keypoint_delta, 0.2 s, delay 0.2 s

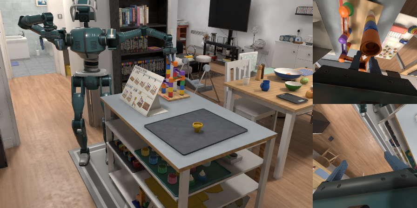R -738 348 1902, 0 100 0, 100 0 9, 110. L 136 522 2229, 17 94 -29, 87 -1 49, 24. Base. Camera 779, 0 38 93, 100 -1 0

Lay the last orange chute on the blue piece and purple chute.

R500500500 L500514500489500494510499506 B500500500
